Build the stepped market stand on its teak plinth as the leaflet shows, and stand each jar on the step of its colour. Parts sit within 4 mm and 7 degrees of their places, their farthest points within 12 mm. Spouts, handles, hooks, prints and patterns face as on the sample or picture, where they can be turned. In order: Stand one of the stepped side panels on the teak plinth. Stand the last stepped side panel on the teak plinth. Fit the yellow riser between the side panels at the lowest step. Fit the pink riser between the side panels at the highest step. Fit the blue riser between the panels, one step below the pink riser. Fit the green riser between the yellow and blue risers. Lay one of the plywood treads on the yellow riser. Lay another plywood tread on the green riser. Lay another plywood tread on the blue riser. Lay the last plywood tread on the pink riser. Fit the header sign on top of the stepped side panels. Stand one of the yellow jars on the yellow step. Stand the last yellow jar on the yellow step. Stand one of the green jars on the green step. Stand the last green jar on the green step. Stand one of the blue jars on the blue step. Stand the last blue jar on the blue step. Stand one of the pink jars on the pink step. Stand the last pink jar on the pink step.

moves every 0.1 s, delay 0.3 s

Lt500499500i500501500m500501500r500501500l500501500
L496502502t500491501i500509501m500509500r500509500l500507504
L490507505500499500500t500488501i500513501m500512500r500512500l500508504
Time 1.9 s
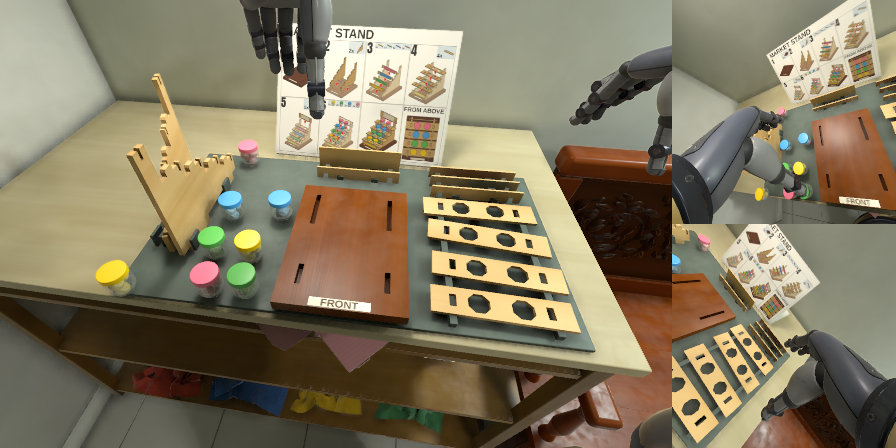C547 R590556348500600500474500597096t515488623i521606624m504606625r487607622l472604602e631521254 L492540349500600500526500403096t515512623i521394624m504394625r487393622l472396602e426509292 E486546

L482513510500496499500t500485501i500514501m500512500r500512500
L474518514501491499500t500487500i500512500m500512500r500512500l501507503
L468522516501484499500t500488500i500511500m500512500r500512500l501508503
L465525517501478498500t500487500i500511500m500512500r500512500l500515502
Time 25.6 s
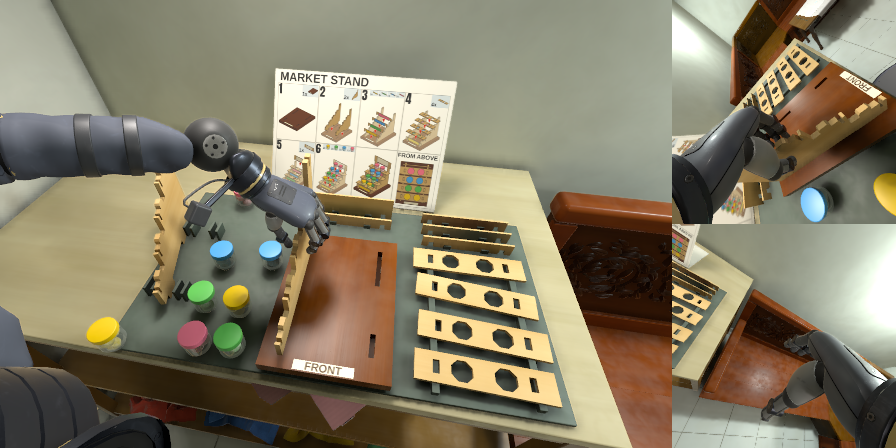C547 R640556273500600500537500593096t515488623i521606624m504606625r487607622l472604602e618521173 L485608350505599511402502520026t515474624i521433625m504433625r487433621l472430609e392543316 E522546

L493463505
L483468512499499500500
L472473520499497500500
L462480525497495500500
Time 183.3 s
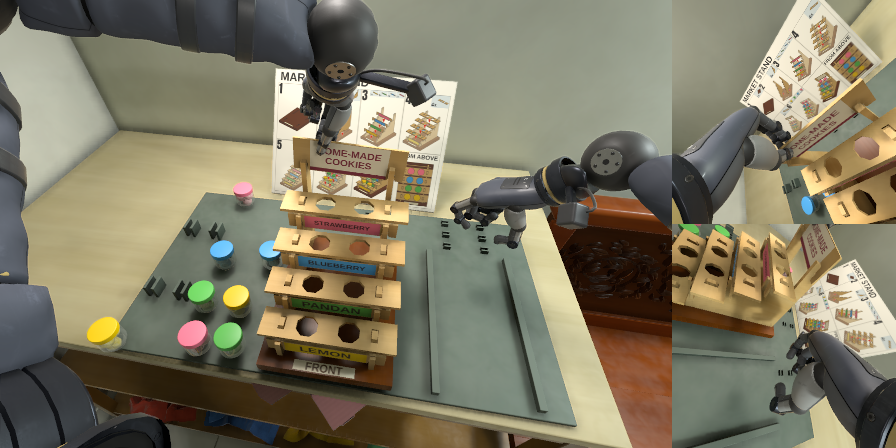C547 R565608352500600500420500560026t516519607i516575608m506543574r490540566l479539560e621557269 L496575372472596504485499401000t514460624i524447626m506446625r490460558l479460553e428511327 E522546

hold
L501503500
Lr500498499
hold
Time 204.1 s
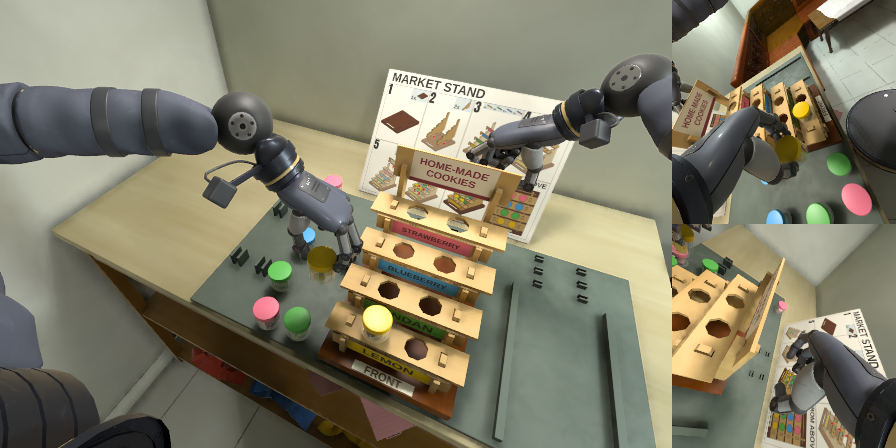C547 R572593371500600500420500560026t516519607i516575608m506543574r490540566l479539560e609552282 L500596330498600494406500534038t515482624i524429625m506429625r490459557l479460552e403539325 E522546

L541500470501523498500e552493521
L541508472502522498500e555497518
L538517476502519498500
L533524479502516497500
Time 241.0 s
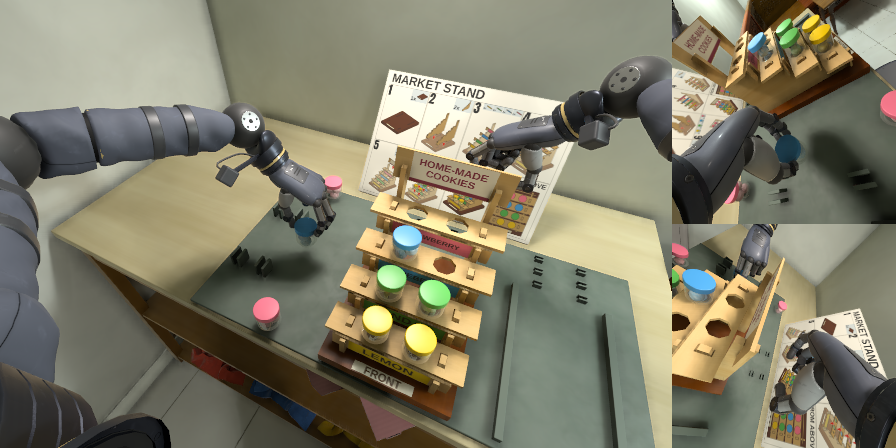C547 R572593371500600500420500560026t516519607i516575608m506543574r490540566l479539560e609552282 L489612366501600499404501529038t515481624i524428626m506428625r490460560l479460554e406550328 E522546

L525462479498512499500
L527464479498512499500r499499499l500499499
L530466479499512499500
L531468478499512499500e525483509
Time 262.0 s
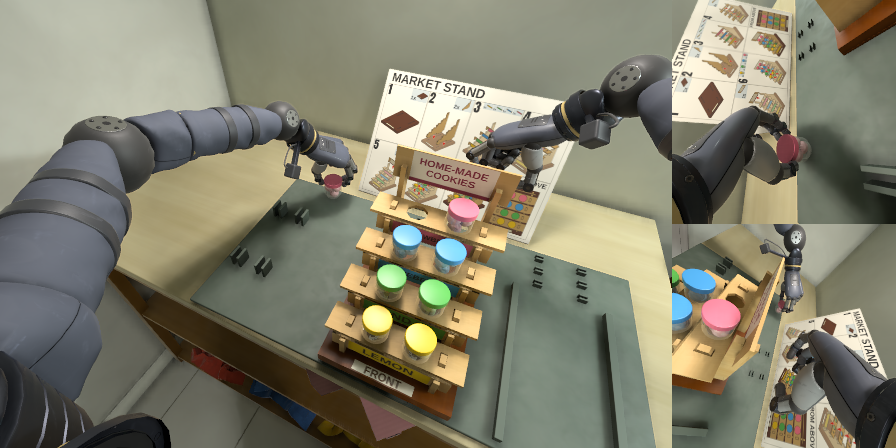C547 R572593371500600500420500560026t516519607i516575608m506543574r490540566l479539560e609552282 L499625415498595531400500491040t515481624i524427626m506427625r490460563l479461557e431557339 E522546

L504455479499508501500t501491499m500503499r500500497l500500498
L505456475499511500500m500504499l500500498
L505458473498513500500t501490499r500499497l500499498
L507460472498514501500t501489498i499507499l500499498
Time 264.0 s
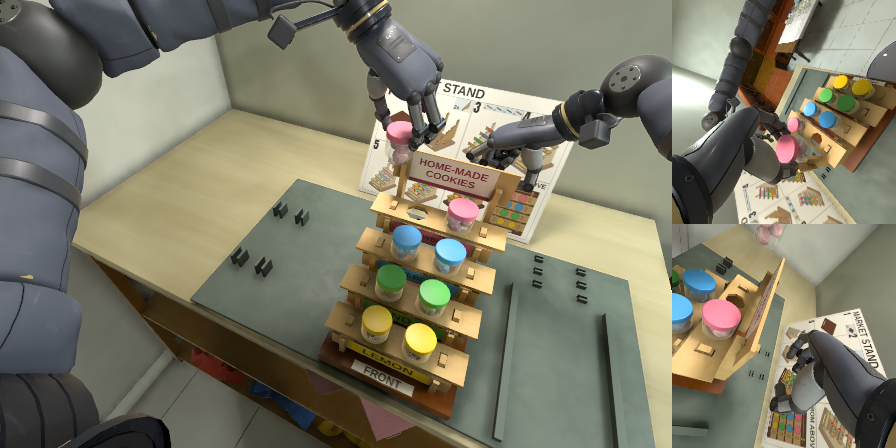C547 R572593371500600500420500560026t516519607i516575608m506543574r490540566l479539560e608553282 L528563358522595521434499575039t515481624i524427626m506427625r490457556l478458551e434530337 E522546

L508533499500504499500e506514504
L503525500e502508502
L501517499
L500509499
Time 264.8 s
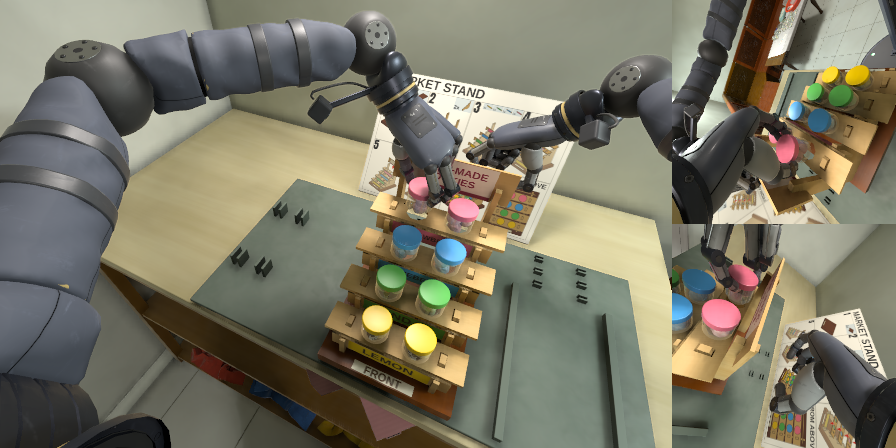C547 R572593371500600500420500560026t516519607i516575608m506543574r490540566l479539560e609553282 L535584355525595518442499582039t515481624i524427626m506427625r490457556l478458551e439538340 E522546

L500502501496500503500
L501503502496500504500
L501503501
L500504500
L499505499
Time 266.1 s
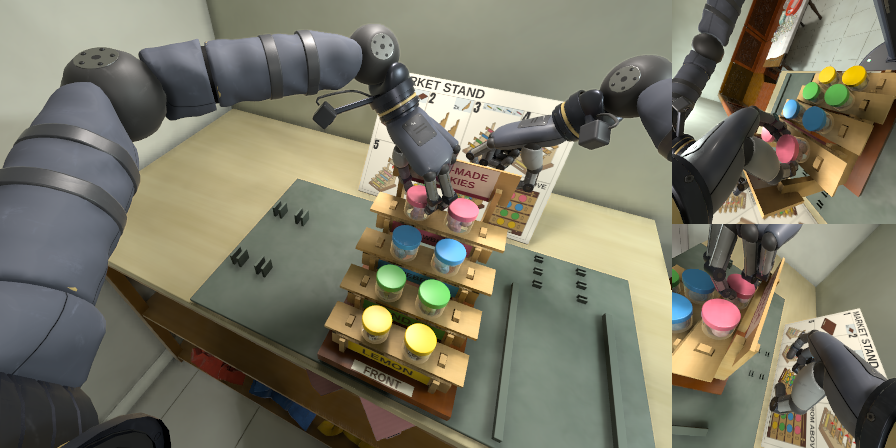C547 R572593371500600500420500560026t516519607i516575608m506543574r490540566l479539560e609553282 L535588356521597515442501582039t515481624i524427626m506427625r490457556l478458551e442540341 E522546

hold
L499499500t501494499i500503499m500502499
Lt500500499i500501500m500501500
L500499500t500502500i500498500m500498500
Lt500502500i500497500m500497500
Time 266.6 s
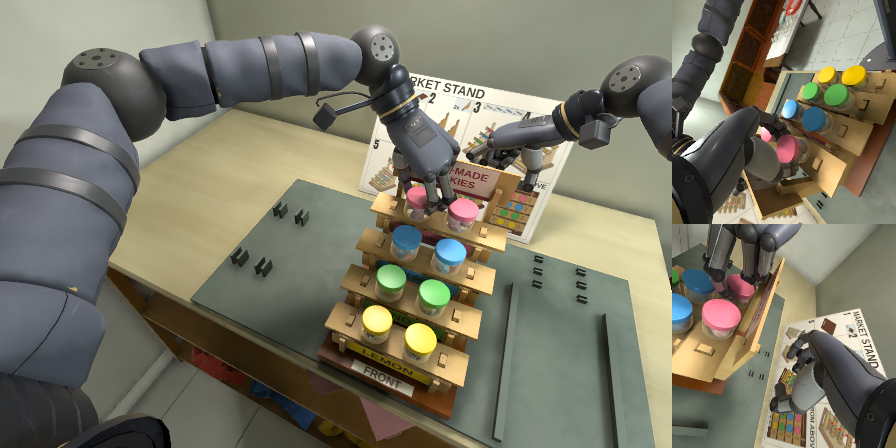C547 R572593371500600500420500560026t516519607i516575608m506543574r490540566l479539560e609553282 L535588356522597515442500582039t515481625i524427626m506428625r490457556l478458551e442540341 E522546

L500499500t500503500i500496500m500496500
Lt500504500i500494500m500494500r500501502l500501501
Lt500503500r500504504l500500503
Lr500501505l500501503
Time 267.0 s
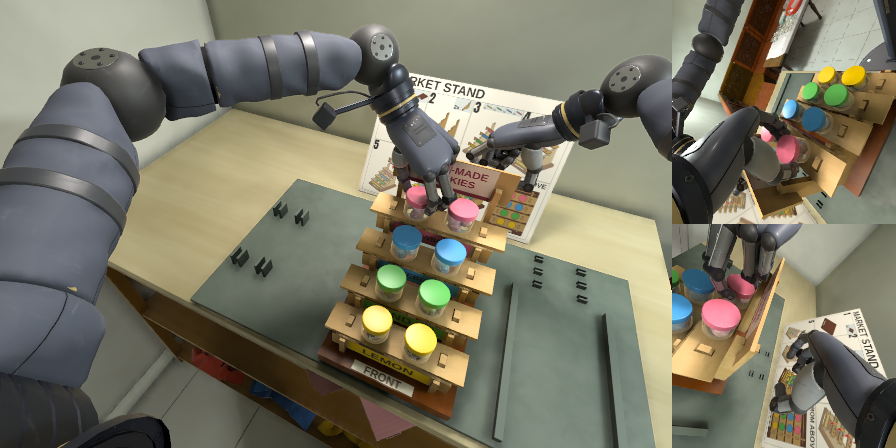C547 R572593371500600500420500560026t516519607i516575608m506543574r490540566l479539560e609553282 L535588356522597515442501582044t515484624i524425625m506425625r490457556l478458551e442540341 E522546

R500497500 L500495500r500501503l501502506
R500492500 L500486500r500499504
R500486499 L500476500499496501500l500500503
R500483499 L500468500497491502500t499500500r500500503l500500502
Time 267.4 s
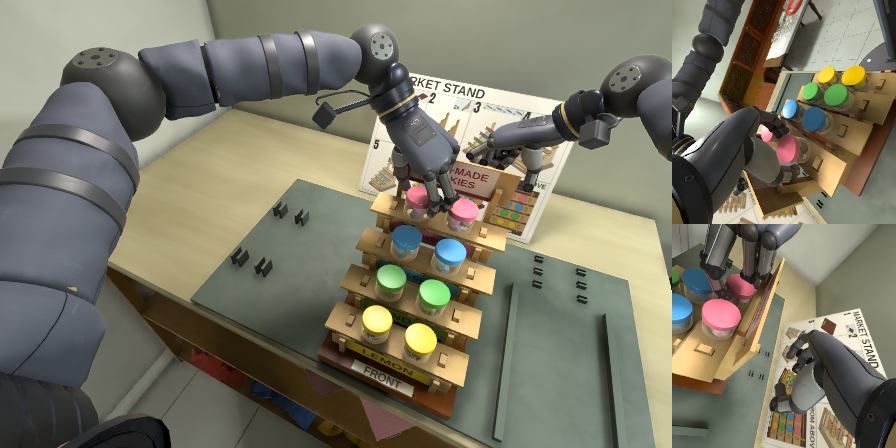C547 R572593371500600500420500560026t516519607i516575608m506543574r490540566l479539560e608552282 L535587356521597514442501582052t515487624i524420626m506420625r490459561l478460555e442540341 E522546

R500484499 L496465502494484503500r500500502
R500487500 L489466507492478504500
R500492500 L480474514491474504500r500501501
L472482519491472505500r500501501
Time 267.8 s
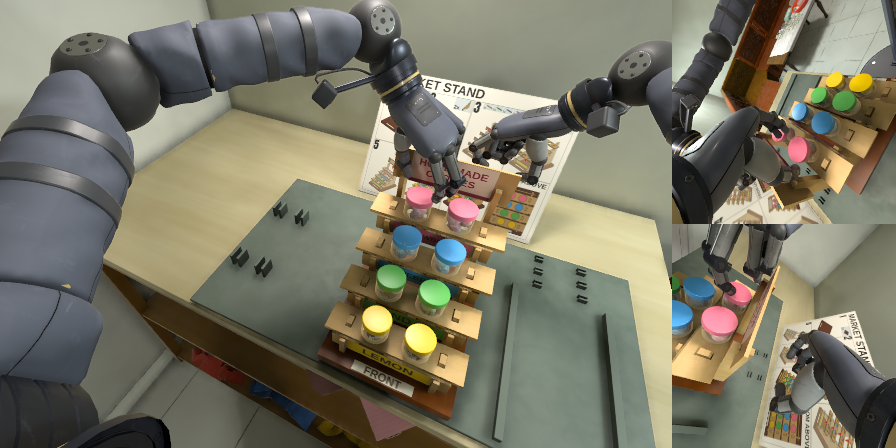C547 R572587371500600500420500560026t516519607i516575608m506543574r490540566l479539560e608549282 L535577356518597513435502576052t515487624i524420626m506420625r490459564l478461559e441534339 E522546

L467490522492471505500
L465496523494470505500r500500501
L462503524496475505500
L459507525497482504500
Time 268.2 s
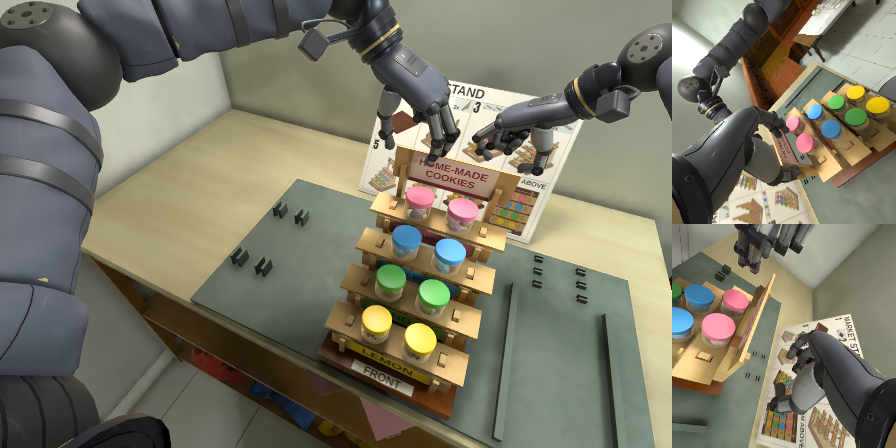C547 R572584370500600500420500560026t516519607i516575608m506543574r490540566l479539560e608549282 L525567362508600505411505545052t515487624i524420626m506420625r490460565l478461559e431528336 E522546

L462512523498490502500
L467515520499496501500
L477516514
L487515507
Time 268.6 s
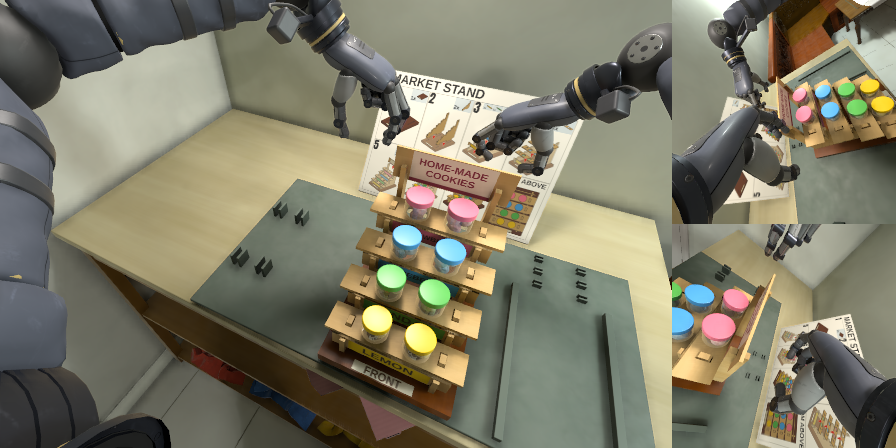C547 R572584371500600500420500560026t516519607i516575608m506543574r490540566l479539560e608549282 L508568372501600501401501513052t515487624i524420626m506420625r490460566l478461559e420529332 E522546

L495510502
L499504500
hold
L500500500
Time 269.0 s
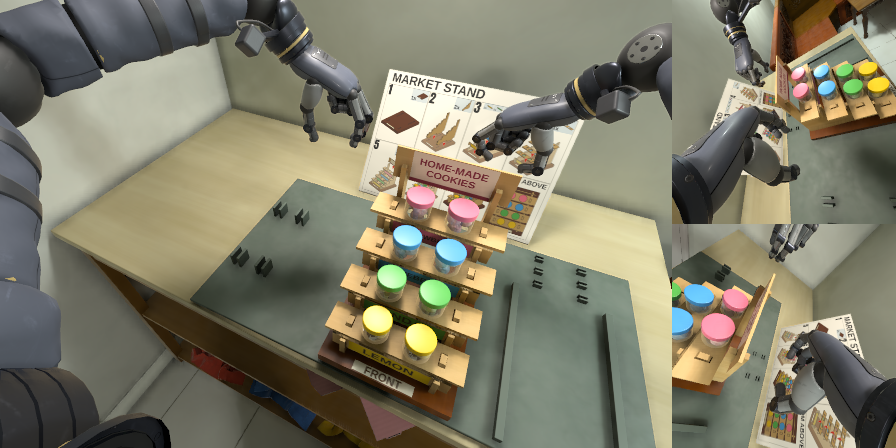C547 R572585370500600500420500560026t516519607i516575608m506543574r490540566l479539560e608549282 L499575377501600500401501511052t515487624i524420626m506420625r490460566l478461559e416532332 E522546

Le501496499
hold
hold
R500499500
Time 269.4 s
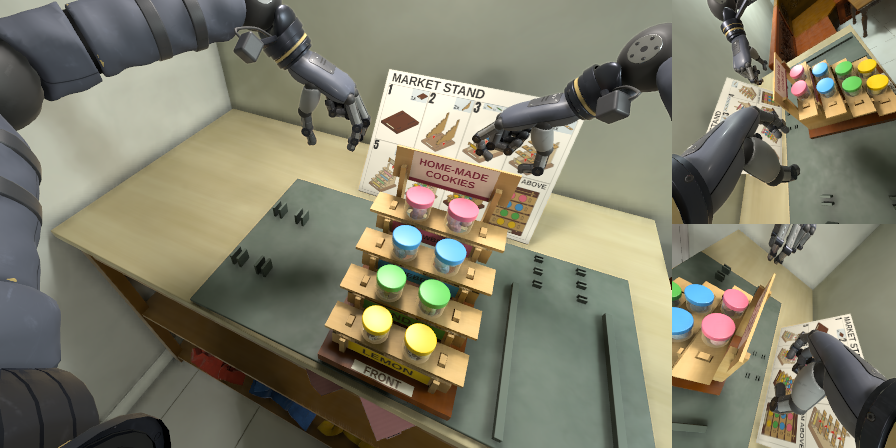C547 R572584370500600500420500560026t516519607i516575608m506543574r490540566l479539560e608549282 L499575377500600500401500511052t515487624i524420626m506420625r490460566l478461559e417532331 E522546

hold
hold
hold
hold
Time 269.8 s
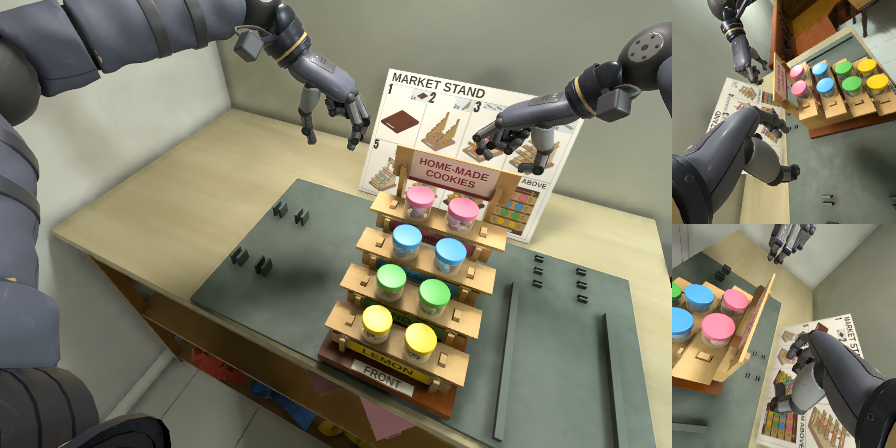C547 R572584371500600500420500560026t516519607i516575608m506543574r490540566l479539560e608548282 L499575377500600500401500511052t515487624i524420626m506420625r490460566l478461559e417531331 E522546

hold
hold
hold
hold
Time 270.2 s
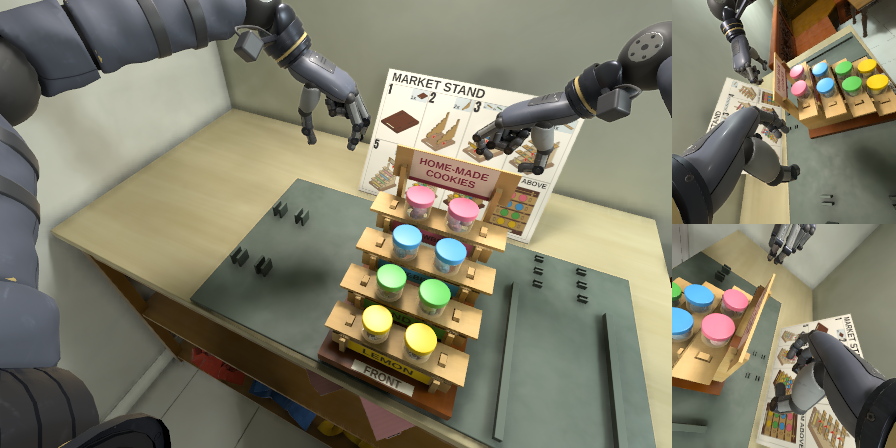C547 R572584371500600500420500560026t516519607i516575608m506543574r490540566l479539560e608548282 L499575377500600500401500511052t515487624i524420626m506420625r490460566l478461559e417531331 E522546

done
